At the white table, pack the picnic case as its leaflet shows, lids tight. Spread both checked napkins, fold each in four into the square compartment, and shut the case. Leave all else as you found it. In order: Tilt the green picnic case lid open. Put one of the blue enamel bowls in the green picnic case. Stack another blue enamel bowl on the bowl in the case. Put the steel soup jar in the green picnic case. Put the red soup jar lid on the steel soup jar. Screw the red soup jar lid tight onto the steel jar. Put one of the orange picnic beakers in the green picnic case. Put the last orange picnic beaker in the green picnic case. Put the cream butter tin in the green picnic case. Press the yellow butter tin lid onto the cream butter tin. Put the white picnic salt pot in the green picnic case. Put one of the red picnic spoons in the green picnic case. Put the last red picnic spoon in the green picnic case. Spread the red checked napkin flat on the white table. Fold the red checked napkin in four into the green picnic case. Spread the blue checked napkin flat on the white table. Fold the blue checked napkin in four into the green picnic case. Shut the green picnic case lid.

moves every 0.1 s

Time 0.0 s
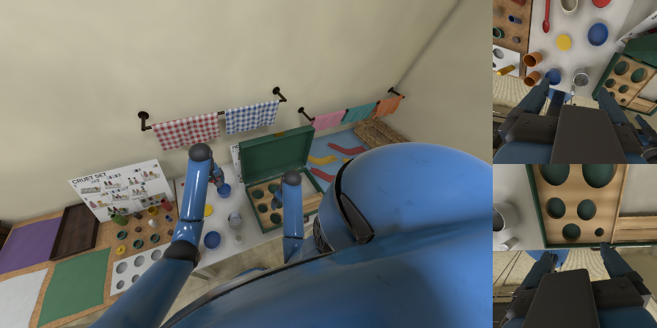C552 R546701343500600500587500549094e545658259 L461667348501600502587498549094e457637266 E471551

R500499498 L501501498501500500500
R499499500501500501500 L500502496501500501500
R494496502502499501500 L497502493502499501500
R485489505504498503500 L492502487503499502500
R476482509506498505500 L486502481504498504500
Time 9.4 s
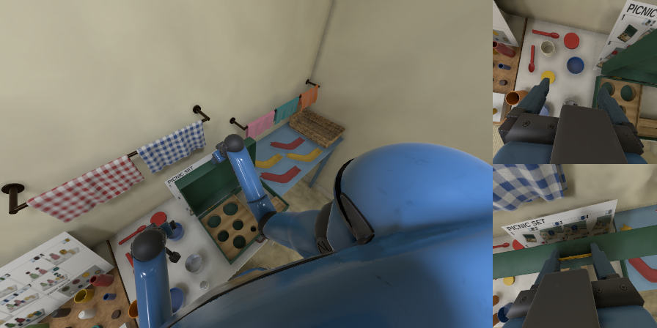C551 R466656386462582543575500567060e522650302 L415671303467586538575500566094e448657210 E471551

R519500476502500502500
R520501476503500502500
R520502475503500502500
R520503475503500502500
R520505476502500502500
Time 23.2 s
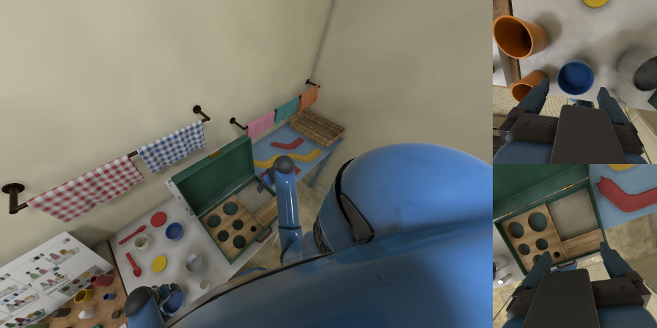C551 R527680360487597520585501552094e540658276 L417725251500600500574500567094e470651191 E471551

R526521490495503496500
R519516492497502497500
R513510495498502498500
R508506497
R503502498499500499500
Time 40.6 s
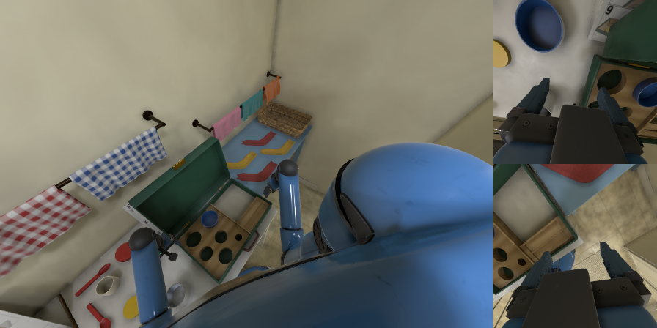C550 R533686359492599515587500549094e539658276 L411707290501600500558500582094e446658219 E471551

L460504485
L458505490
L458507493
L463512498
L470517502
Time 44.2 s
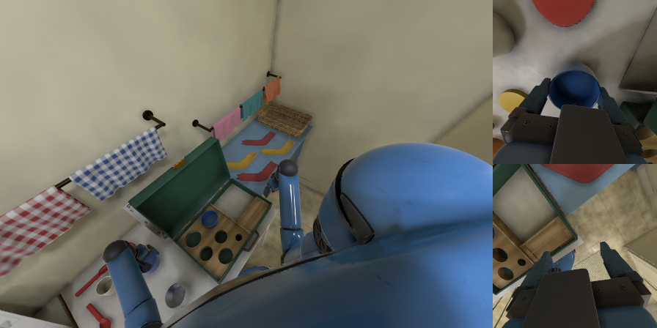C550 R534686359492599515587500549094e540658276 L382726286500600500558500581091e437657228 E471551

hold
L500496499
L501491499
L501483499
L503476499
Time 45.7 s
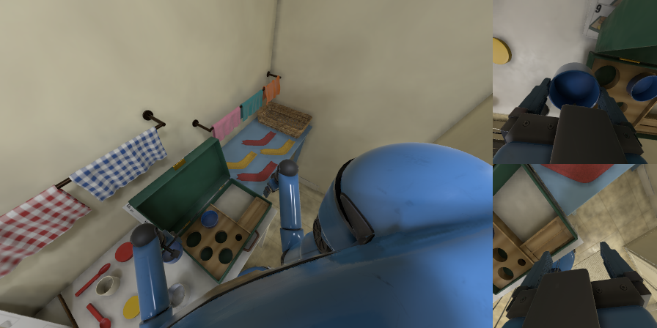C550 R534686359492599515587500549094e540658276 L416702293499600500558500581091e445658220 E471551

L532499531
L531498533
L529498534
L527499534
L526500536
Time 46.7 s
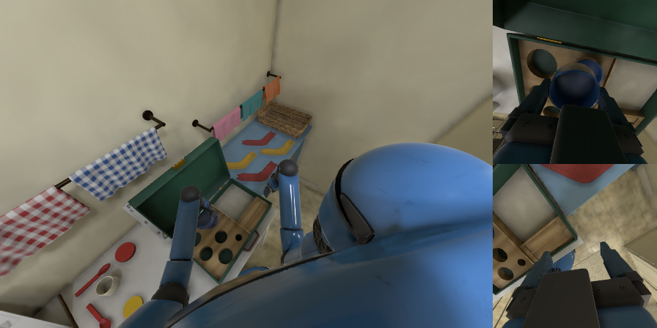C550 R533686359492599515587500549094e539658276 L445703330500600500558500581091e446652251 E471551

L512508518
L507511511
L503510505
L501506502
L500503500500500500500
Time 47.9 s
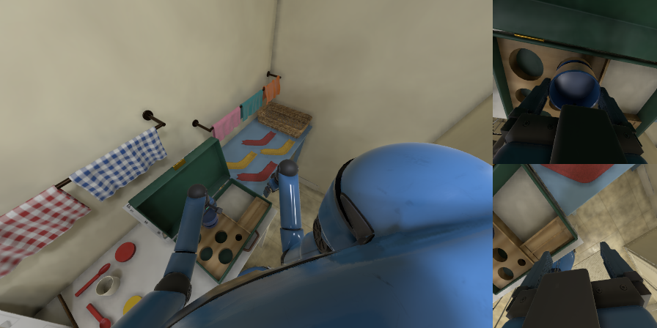C550 R534686359492599515587500549094e540658276 L449709336500600500558500581091e447650256 E471551

L500504500
L500504500
L500503500
L500503500
L500503500
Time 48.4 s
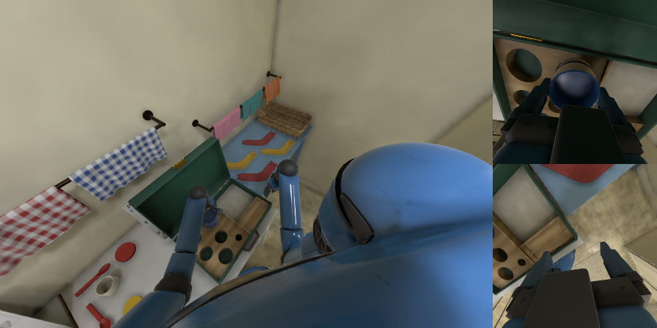C550 R534686359492599515587500549094e540658276 L449712336500600500558500581091e447650256 E471551

L500502500
L500502499
L500503499
L500503500
L500502500
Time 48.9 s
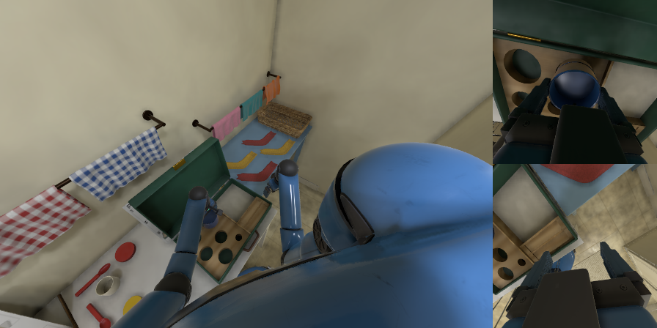C550 R534686359492599515587500549094e539658276 L449713336500600500558500581091e447650256 E471551

L500502500
hold
hold
L500500500
hold
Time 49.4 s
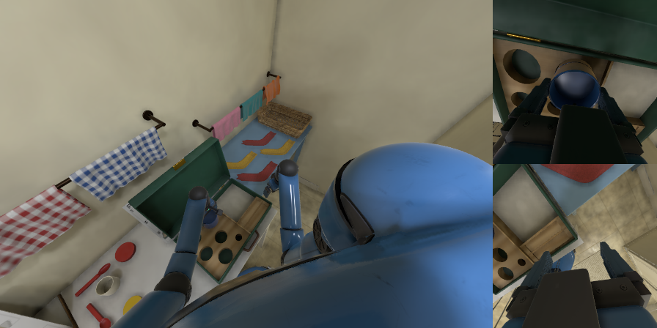C550 R533686359492599515587500549094e539658276 L449713336500600500558500581091e447650257 E471551

hold
hold
L500500500500500500510
hold
hold
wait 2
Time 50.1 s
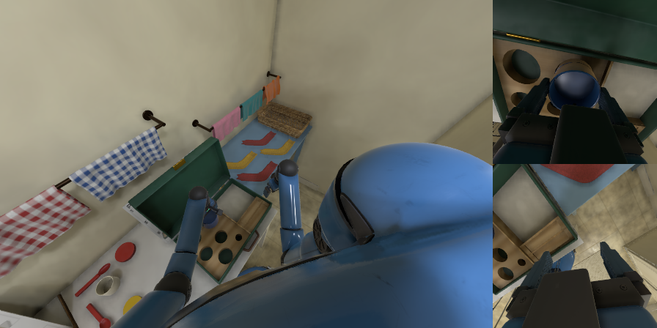C550 R534686359492599515587500549094e539658276 L449713336500600500558500581094e447650256 E471551

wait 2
L500498499
L500494499
L500487499
L499481497
L496479487
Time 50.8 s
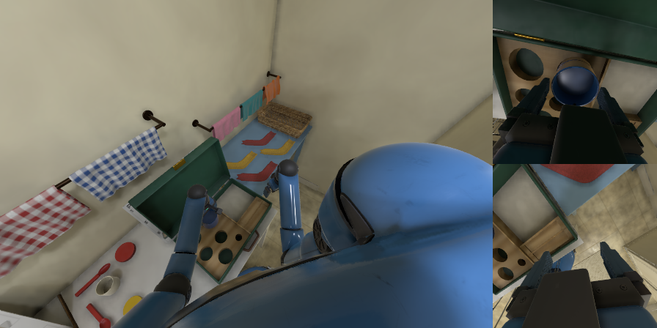C550 R534686359492599515587500549094e540658276 L449709336500600500558500581094e447650255 E471551

L492481475
L489489465
L487497458
L486501455499500500500
L485502455
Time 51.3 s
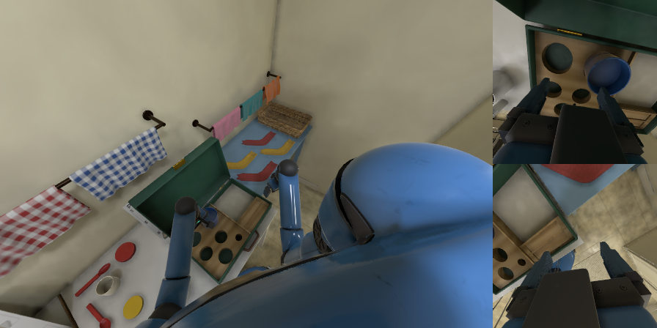C550 R534686359492599515587500549094e540658276 L444703319500600500558500581094e445656237 E471551

L486502455
L486503455
L486503456
L487503456
L488503455
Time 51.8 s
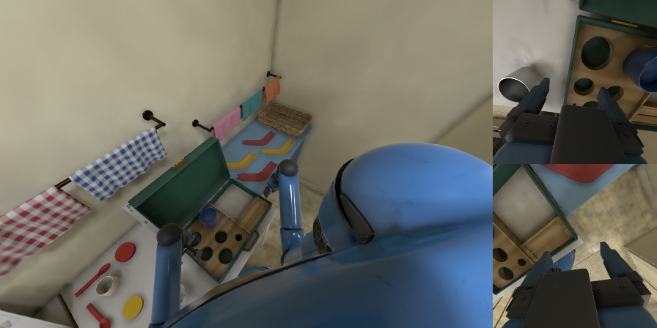C550 R534686359492599515587500549094e540658276 L435704292500600500558500581094e447658213 E471551

L488504455
L488505456
L489507457
L491510459
L493512464
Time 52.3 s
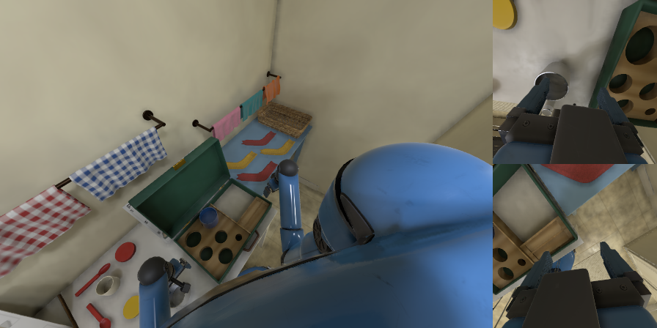C550 R534686359492599515587500549094e540658276 L429708267500600500558500581094e455653192 E471551

L495511471
L496509477
L497506485
L499504492
L500502496
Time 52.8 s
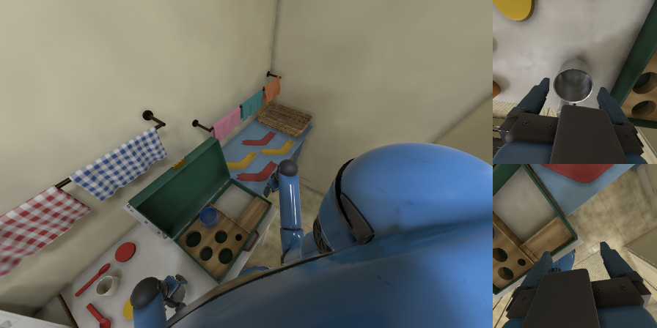C550 R533686359492599515587500549094e539658276 L427712256500600500558500581094e463649185 E471551

hold
hold
hold
L499503500
L499506500
L500509500
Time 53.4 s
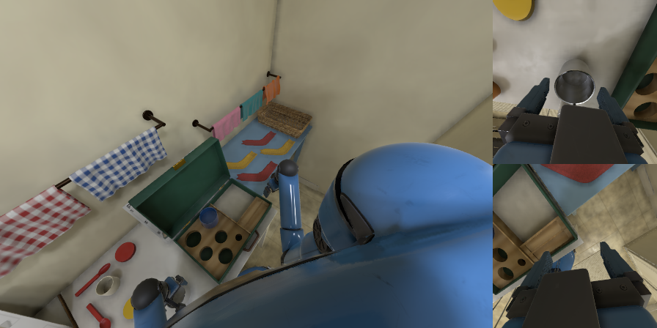C550 R533686359492599515587500549094e539658276 L427714256500600500558500581094e463649185 E471551

L500511499
L500511499
L500509500
L500506500
L500504500
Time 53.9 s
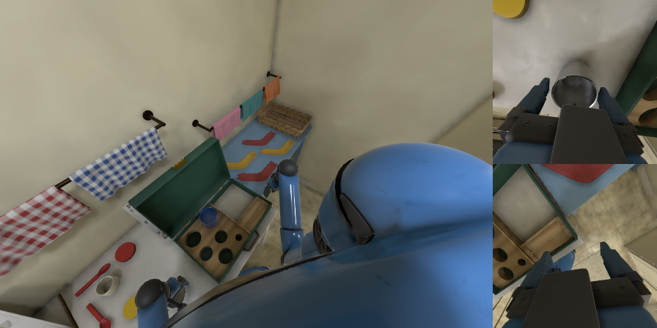C550 R534686359492599515587500549094e539658276 L427719256500600500558500581094e463650186 E471551

hold
hold
hold
L500500499500499500494
hold
hold
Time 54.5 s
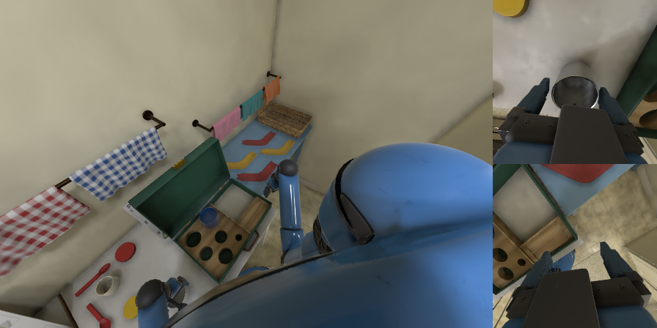C550 R533686359492599515587500549094e539658276 L427720256500600500557500582094e463649186 E471551

hold
L500500500500500500494
hold
L500499500501500500494
hold
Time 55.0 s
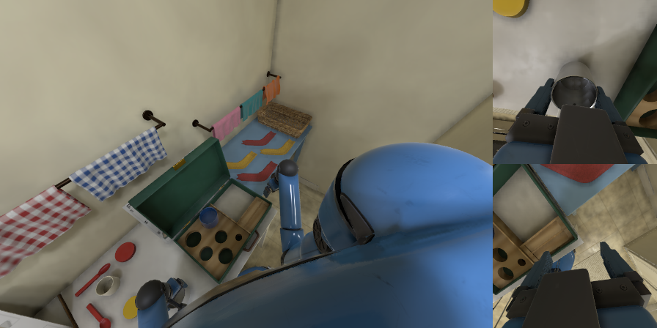C550 R534686359492599515587500549094e540658276 L427720255500600500557500582078e463649185 E471551

L500500500500500500494
hold
hold
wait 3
L500496500
L500491500
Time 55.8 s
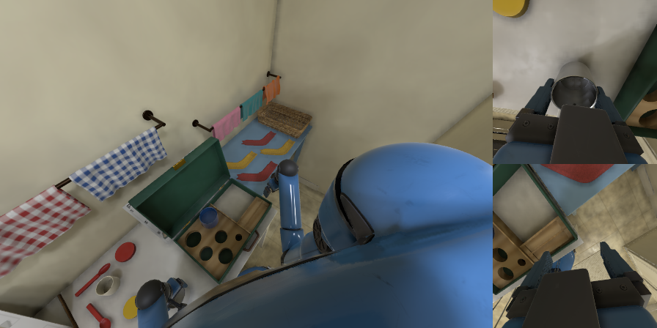C550 R534686359492599515587500549094e540658276 L427719256500600500557500582078e463649185 E471551

L500483501500501500500
L500474502
L500467507
L501466514
L502472525
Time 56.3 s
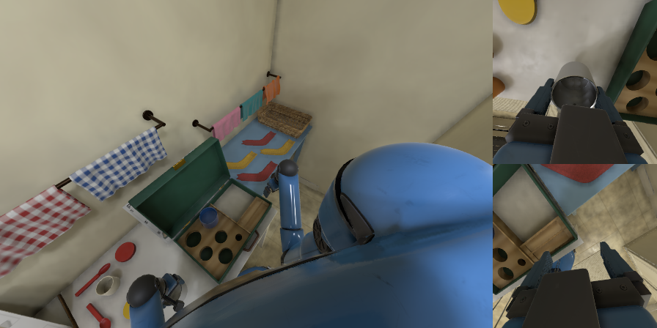C550 R533686359492599515587500549094e539658276 L427705259500600500558500581078e461650187 E471551

L502480535
L503488541
L504494543
L505498544
L506499543
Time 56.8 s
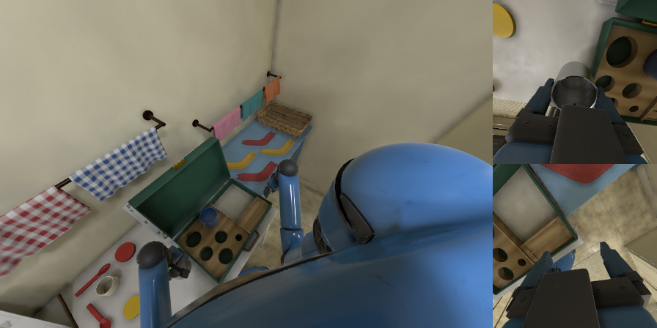C550 R534686359492599515587500549094e540658276 L429699278500600500558500581078e450657205 E471551

L506499543
L506498542
L504498542
L502500541
L500506535
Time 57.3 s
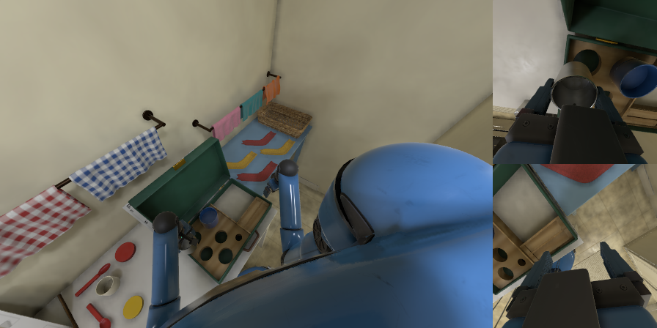C550 R534686359492599515587500549094e540658276 L431700305500600500558500581078e444657228 E471551

L499512526
L498515515
L499515505
L499511500
L500507499
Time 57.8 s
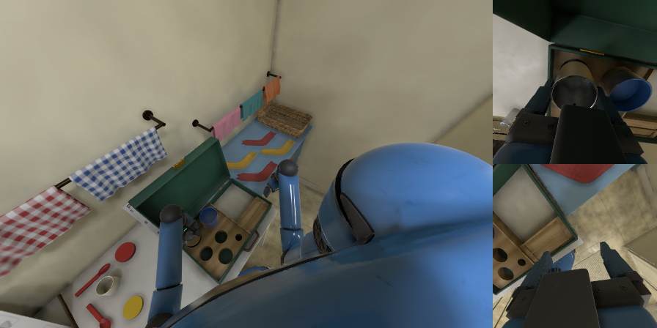C550 R534686359492599515587500549094e540658276 L431707312500600500558500581078e443657234 E471551

hold
hold
L500499500
hold
hold
L499501499
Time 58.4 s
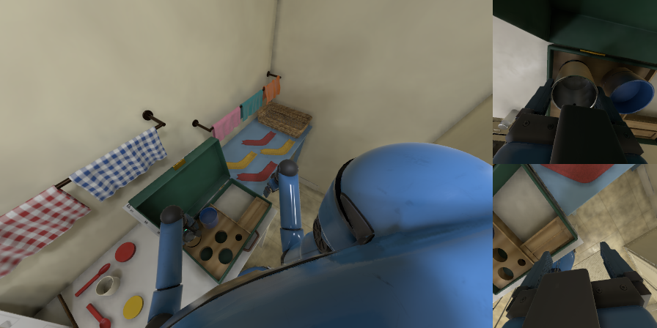C550 R534686359492599515587500549094e540658276 L431708312500600500558500581078e443657234 E471551

L499504499
L500505499
L500504500
L500504500
L500504500
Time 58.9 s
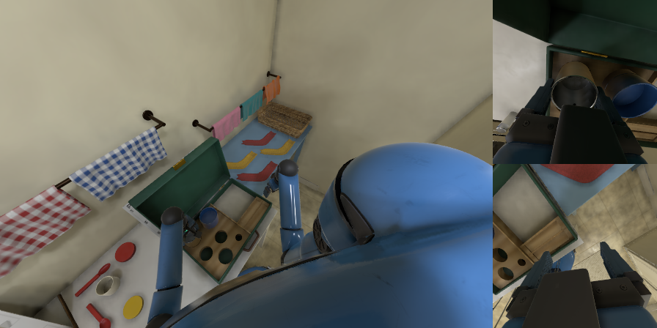C550 R534686359492599515587500549094e540658276 L430711312500600500558500581078e443657233 E471551

L500504500
L500503500
L500503500
L501504500
L501505499
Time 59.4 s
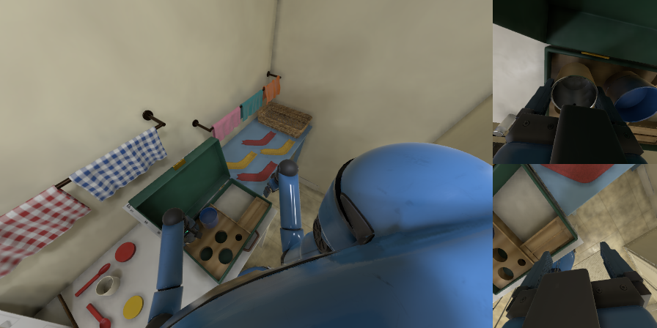C550 R534686359492599515587500549094e540658276 L430714312500600500558500581078e443657233 E471551

L500504499
L500504500
L500504500
L500504500
L500504500
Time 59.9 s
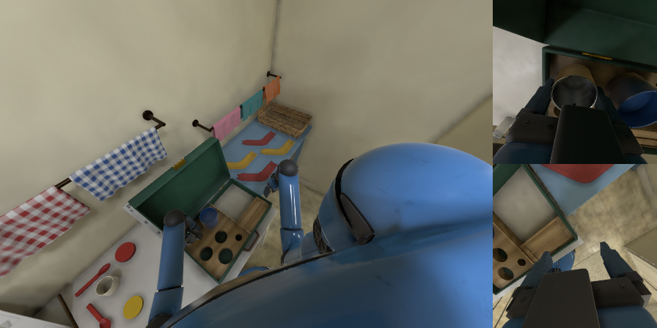C550 R534686359492599515587500549094e540658276 L431717312500600500558500581078e443657233 E471551

L500503500
L500503500
L500503500
L500499500
hold
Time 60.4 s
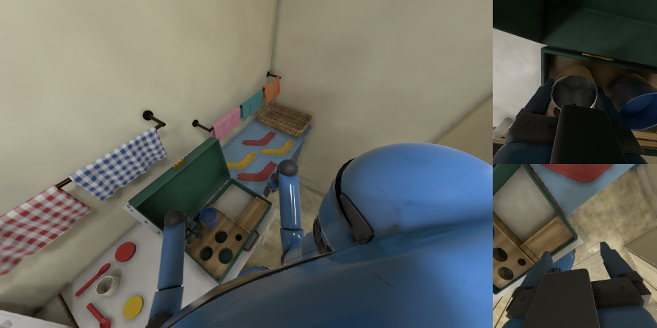C550 R533686359492599515587500549094e539658276 L430718313500600500558500581078e443657234 E471551

hold
hold
hold
hold
L500500499500500500513
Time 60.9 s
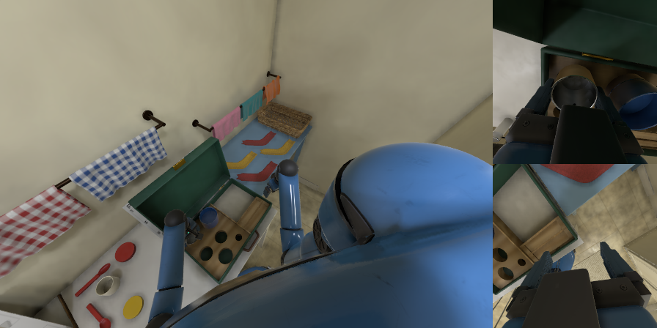C550 R533686359492599515587500549094e539658276 L430718312500600500558500581078e443657233 E471551

hold
hold
hold
hold
hold
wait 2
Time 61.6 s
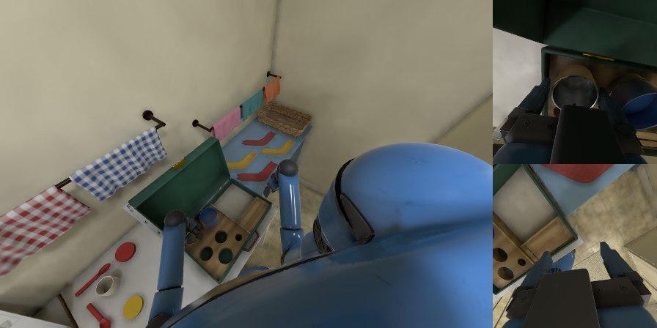C550 R534686359492599515587500549094e540658276 L430718312500600500558500581091e443657233 E471551

L500496500
L500492500
L500486500
L499480499500500501503
L494477492
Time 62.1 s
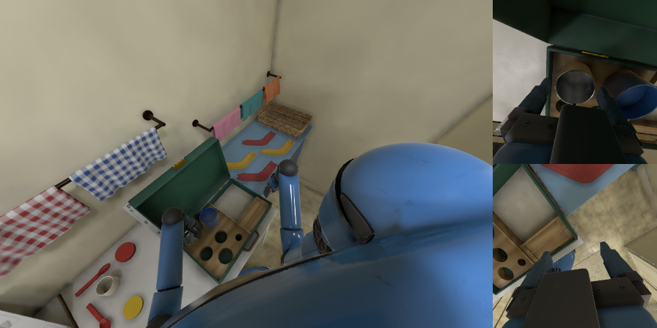C550 R534686359492599515587500549094e540658276 L430710312499600500558500581091e443657233 E471551

L487478484
L478487476
L471497471
L468502470
L467504471
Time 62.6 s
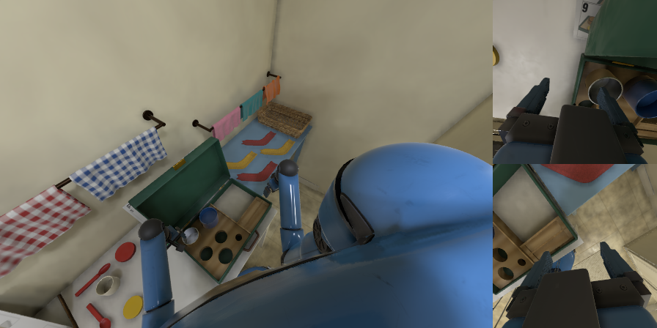C550 R534686359492599515587500549094e540658276 L416706297500600500558500581094e444658224 E471551

L465504473
L464504475
L462505479
L460507482
L459509489
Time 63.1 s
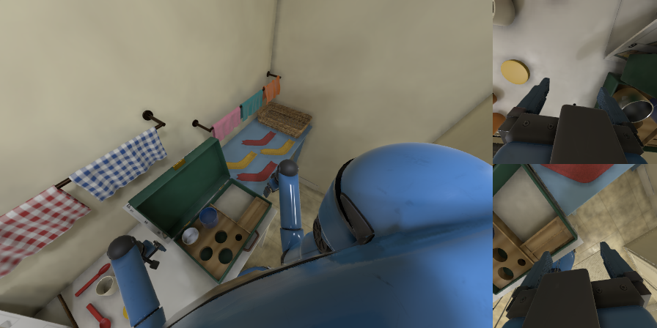C550 R533686359492599515587500549094e539658276 L395709285500600500558500581094e444658221 E471551

L457509497
L457510503
L457511506
L458511508
L459511511
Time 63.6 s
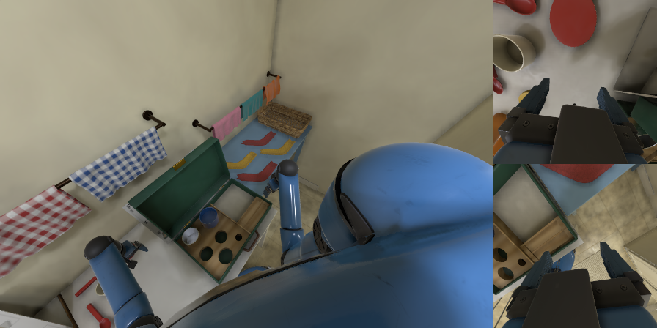C550 R534686359492599515587500549094e540658276 L371716287500600500558500581094e432656232 E471551

L460513513
L461514515
L465514515
L470513515
L476512513
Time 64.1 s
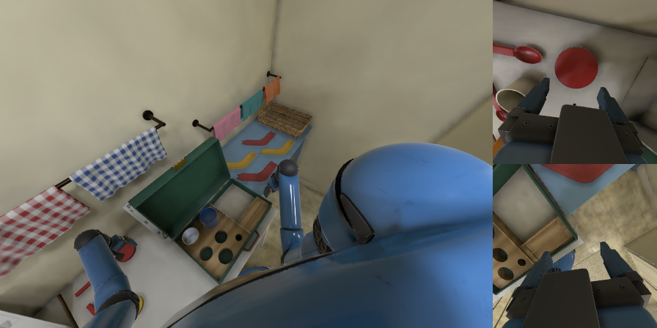C550 R534686359492599515587500549094e540658276 L352724295500600500558500581094e414648245 E471551

L481509511
L488506508
L493503505
hold
hold
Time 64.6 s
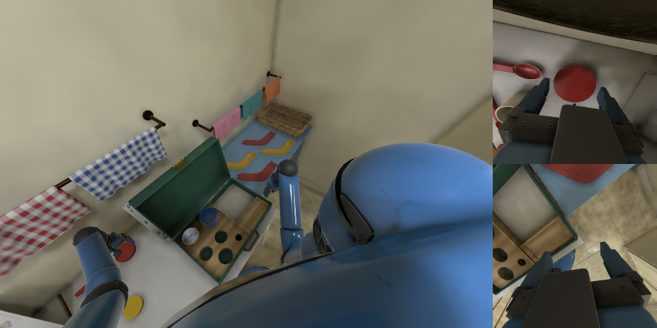C550 R534686359492599515587500549094e540658276 L347726298499600500558500581094e407643251 E471551

hold
hold
L500501500500500499500
L500504500
L500505500
L500505500
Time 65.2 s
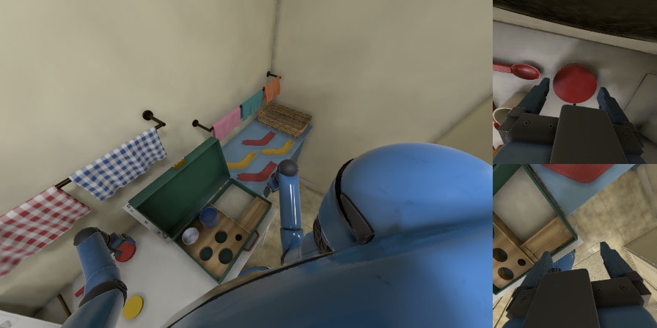C550 R534686359492599515587500549094e540658276 L347728298500600500558500581094e406642251 E471551

L500505500
L501505500
L500505500
L500505500
L500505500
